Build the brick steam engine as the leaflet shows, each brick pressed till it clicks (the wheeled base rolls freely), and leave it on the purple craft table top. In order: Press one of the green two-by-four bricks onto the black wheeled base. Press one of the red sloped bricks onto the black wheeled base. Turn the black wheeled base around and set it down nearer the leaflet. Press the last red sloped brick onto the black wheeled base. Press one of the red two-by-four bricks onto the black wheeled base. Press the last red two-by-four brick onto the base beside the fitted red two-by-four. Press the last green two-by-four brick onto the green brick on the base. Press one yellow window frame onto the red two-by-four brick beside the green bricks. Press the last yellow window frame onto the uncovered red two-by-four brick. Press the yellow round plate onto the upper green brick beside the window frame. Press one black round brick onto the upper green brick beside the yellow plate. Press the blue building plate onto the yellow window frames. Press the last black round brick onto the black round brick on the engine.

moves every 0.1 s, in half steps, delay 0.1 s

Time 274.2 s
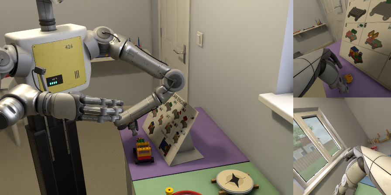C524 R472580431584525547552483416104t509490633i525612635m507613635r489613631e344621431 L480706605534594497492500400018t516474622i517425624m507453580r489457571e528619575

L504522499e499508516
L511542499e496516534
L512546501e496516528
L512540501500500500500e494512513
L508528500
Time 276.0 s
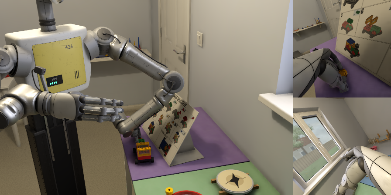C524 R472580431585525547552483416104t509490633i525612635m507613635r489613631e344621431 L483717605534594497492500400013t516470622i518429624m507453579r489457571e527623581

Lt501493498m500500497r500500497
Lt501494498i501506498m500500497r500500497
Lt500496499i500504499m500500497r500500497
L499488502m500500497r500499497
L499464502
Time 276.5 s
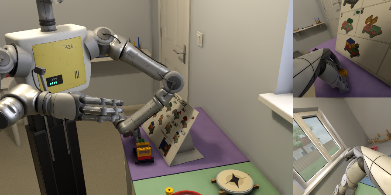C524 R472580431585525547552483416104t509490633i525612635m507613635r489613631e344621431 L483717605534594497492500400013t516470622i518429624m507453574r489457566e527623581

L498450499500492500500t500496499i501504499r500499499
L500448494500478500500t500495499
L501454490500468500500i501505498
L502462486500464500500t501494498i501506497m500499498r500499499
L503468482500462500500t500493498i501507497r500499498
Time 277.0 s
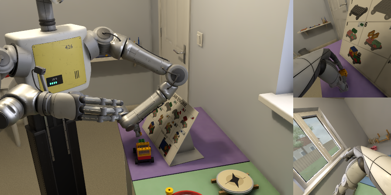C524 R472580431585525547552483416104t509490633i525612635m507613635r489613631e344621431 L483706604534594502506500400012t516470622i518429624m507453572r489455564e532614584

L502470480500462500500t500492498i501508497m500499497r500499498
L502470478500464500500t500491498i501509497r500499498
L503470476500464500500t500491498e515458519
L503472476500462500500t500491497m500500499
L503474474498462499500t500491497
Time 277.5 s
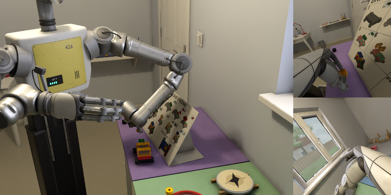C524 R472580431585525547552483416104t509490633i525612635m507613635r489613631e344621431 L483698598531594514539500408013t516470623i518429624m507452569r489454561e537603591

L506474473498464499500
L506474473500464500500
L504476472500462500500
L504478470500462500500t500491497
L505482468500464500500t500491497
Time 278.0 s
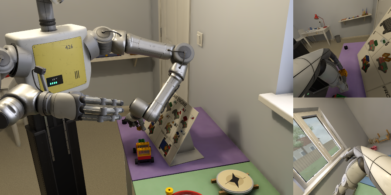C524 R472580431584525547552483416104t509490633i525612635m507613635r489613631e344621431 L485691591525594524569500427013t516470623i518429624m507452568r489454561e539594598

L505484468500464500500t500491497
L505484468498462499500t500492498
L505486468498462499500t500492498
L506492466500464500500t500492497
L506494466500464500500t500491497
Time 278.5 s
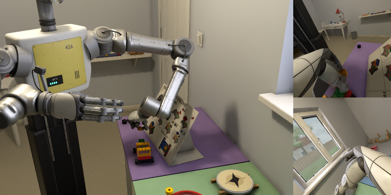C524 R472580431584525547552483416104t509490633i525612635m507613635r489613631e344621431 L486687582516594531589500455013t516470623i518429624m507452568r489454561e540590604

L506498466498462499500t500491497e499492510
L506504466498462499500t500491498e499496510
L505508468500464500500t500491498
L504512470498464499500t500491497
L505518476498464499500t500491497
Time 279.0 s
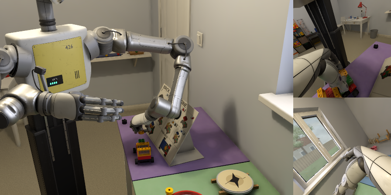C524 R472580431584525547552483416104t509490633i525612635m507613635r489613631e344621431 L487687573504594535599500488013t516470623i518429624m507452568r489454561e539589608

L502526486498468499500t500491497
L500534494498476499500t500492497
L499538498t500492497
L498532499t500493498i502507497r499500499
L498514501500500500500t500493498i501507497
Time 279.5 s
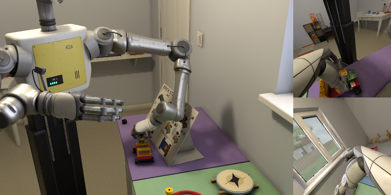C524 R472580432584525547552483416104t509490633i525612635m507613635r489613631e344621431 L488695569496594534599500512013t516470622i518429624m507452568r489454561e538594611

L498502501t499496499i500504498m500500501r500500501
Lt499496499m500500502r500501502
Lt500496499m500501503r500501503
L498502499500498500500t500496499i501504499r500501502
L501506496501496504500t500496499m500500502
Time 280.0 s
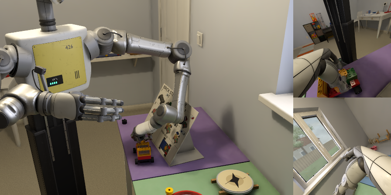C524 R472580432584525547552483416104t509490633i525612635m507613635r489613631e344621431 L488697569496594534599500512013t516470622i518429624m507452570r489454562e538595611

L502508494501496504500t500496499m500500501
L499506498t499496499r500500501
L498504501t499496499
L499504502t499496499
Lt499496499
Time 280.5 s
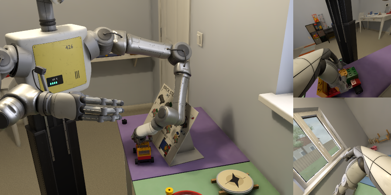C524 R472580431584525547552483416104t509490633i525612635m507613635r489613631e344621431 L488699568493593535599502514013t516470622i518429624m507452572r489455564e537597610

L498504499t499496499
Lt499496499
Lt499495498i500505498
Lt500494498m500500499r500500499
Lt500493498i501506498m500500498r500499498
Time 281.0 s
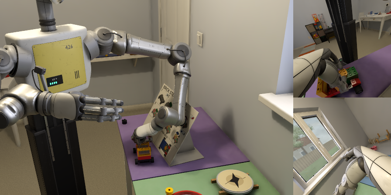C524 R472580431584525547552483416104t509490633i525612635m507613635r489613631e344621431 L488699568493593535599502514013t516470622i518430624m507452572r489455564e537598610

Lt500492498i501507498m500499497r500499497
L499504504t500485496i502514495m500500499r500500499
L501510504t502476492i504522489
L501514504498500499500t502471489i505526486
L501516504t502472489i505527485m500499499r500499499
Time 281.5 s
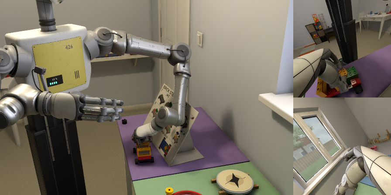C524 R472580431585525547552483416104t509490633i525612635m507613635r489613631e344621431 L488700568493594535599502514013t516470622i518429624m507452570r489454562e537598610

L501516504499500498500t502472489
L500518506t503472489
L500520506t503472489m500500499r500500499
Lt503471489
Lt503471489
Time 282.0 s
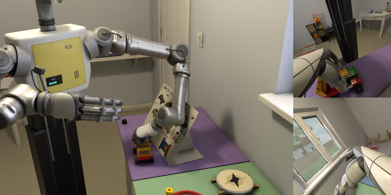C524 R471580431585525547552483416104t509490633i525612635m507613635r489613631e344621431 L488700568493594533599502515013t516470622i519430623m507451569r489453561e537598611

Lt503471489
Lt503471489
L500516506t501485496i502515494
L501508504t500499500i500501500
L499502504500500500500t500501500i500499500
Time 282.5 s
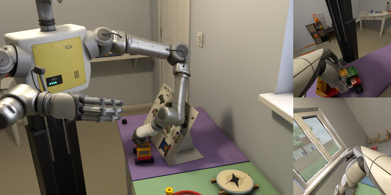C524 R472580431585525547552483416104t509490633i525612635m507613635r489613631e344622431 L488700568493594533599502515013t516470622i519430623m507451569r489454560e537598611

L499498502
L498496501t500502500i500498500
L498494501t500502500
L492484498t499505500i499495500m500500501r500500501
L488464490i499495500m500501506r500502505
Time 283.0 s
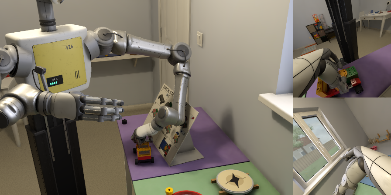C524 R472580431584525547552483416104t509490633i525612635m507613635r489613631e344621431 L488699568493594533599502515017t516472622i519427623m507451568r489454560e537598611

L488442492498502499500i499496500m500502508r500503507
L494422500498504499500m500501508r500502507
L509412519496508499500m500500506r500501505
L526412539494512498500i499500500r500500504
L539418553494516498500
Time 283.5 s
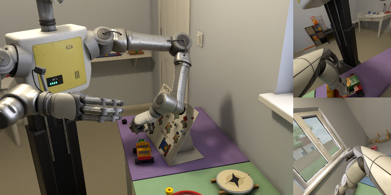C524 R472580431584525547552483416104t509490633i525612635m507613635r489613631e344621431 L488681569496595530599501511022t515476622i518422623m507453579r489457569e538587615

L543420560496516499500m500500501
L545422559496516501500
L547424559496518501500
L551428562498518499500
L552432567500518500500
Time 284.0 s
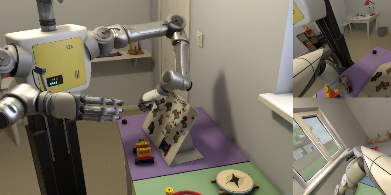C524 R472580432584525547552483416104t509490633i525612635m507613635r489613631e344621431 L501661584501597525600501495022t515476622i517422623m507453580r489456571e533566633

L555440570500518500500
L561446572500518500500
L564454575502518499500
L563460576502520499500
L565468579502520499500
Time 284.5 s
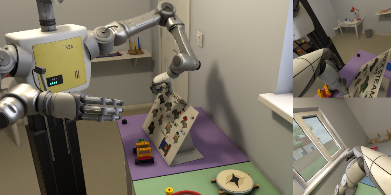C524 R472580432584525547552483416104t509490633i525612635m507613635r489613631e344621431 L516646602505597524598500479022t515476622i517422623m507453580r489456571e522552647

L566474581502518499500
L568482582502518499500
L570490583502520499500
L567498584502520499500
L563506585503520497500
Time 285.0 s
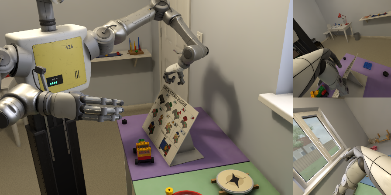C524 R472580432584525547552483416104t509490633i525612635m507613635r489613631e344621431 L535642623509597523593500463022t515476622i517422623m507453580r489456571e514545654

L559516586505520497500
L554526586505520497500
L546540586503520497500
L536552585503518497500
L527562581503518497500
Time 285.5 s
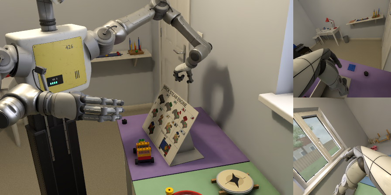C524 R472580432584525547552483416104t509490633i525612635m507613635r489613631e344621431 L550649646514596523585500447022t515476622i517422623m507453580r489456571e513545655

L518572576503520497500
L507580569504520495500
L500584565506518495500
L495586561505518497500e529540479
L491590560503518497500
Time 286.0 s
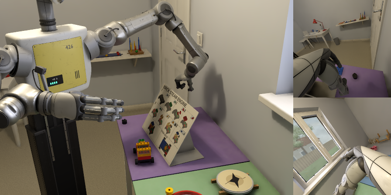C524 R472580432584525547552483416104t509490633i525612635m507613635r489613631e344621431 L553670664520595523575500434022t515476622i517422623m507453580r489456571e518552653

L492590556503518497500
L490592557503518497500
L488590551503516497500
L481584538501510496500
L479572523501506498500
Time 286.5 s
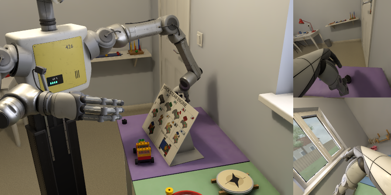C524 R472580432584525547552483416104t509490633i525612635m507613635r489613631e344621431 L552694678525594522565500424022t515476622i517422623m507453580r489456571e524567648

L480556511
L484534504
hold
L496500501
hold
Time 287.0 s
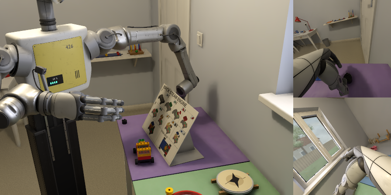C524 R472580432584525547552483416104t509490633i525612635m507613635r489613631e344621431 L548705680526594521563500423022t515476622i517422623m507453580r489456571e526578646

hold
hold
hold
L499496498
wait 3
L503520505
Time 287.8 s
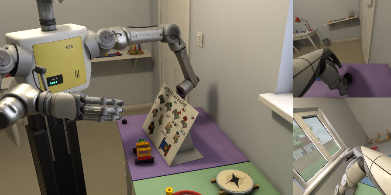C524 R472580432584525547552483416104t509490633i525612635m507613635r489613631e344621431 L549705680526594521563500423022t515476622i517422623m507453580r489456571e526578646

L505542510
L505548510
L506540508
L503526505
L501514502
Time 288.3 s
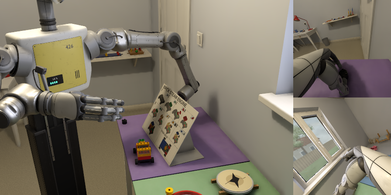C524 R472580432584525547552483416104t509490633i525612635m507613635r489613631e344621431 L551715682526594521563500423022t515476622i517422623m507453580r489456571e526589643

L499504502
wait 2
Lt500499500i500502500
Lt501496500i501505500
hold
Lt501496500i501505500
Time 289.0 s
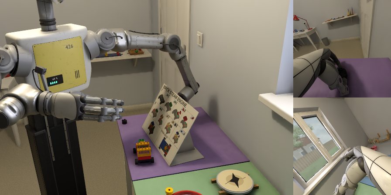C524 R472580432584525547552483416104t509490633i525612635m507613635r489613631e344621431 L551716682526594521563500423020t516475622i517425623m507453580r489456571e526590643

Lt500496500i500505500
Lt500494499i501507498m500500499r500500499
Lt501486496i502514494m500500496r500500497
Lt502479493i504520490
Lt501480494m500500497r500500497
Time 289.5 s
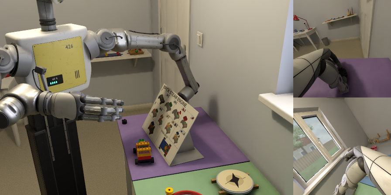C524 R472580432584525547552483416104t509490633i525612635m507613635r489613631e344621431 L551716682526594521563500423015t516471622i518429623m507453578r489456570e526590643

Lt502479494i504520491m500500497r500500497
Lt502479494m500500497r500500497
Lt502480494m500500497r500499497
Lt502480493m500500497r500499497
L498494501t502480493m500500497r500499497
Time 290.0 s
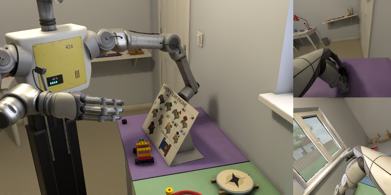C524 R472580432584525547552483416104t509490633i525612635m507613635r489613631e344621431 L551716682526594521563500423013t516470622i521429623m507453573r489456564e526590643

L501472502t502480493m500500497r500499497
L503446503t502480494m500499497
L507418504t502480494r500499498
L508398502t503480494r500499499
L505390491500498500500t503480493m500499499
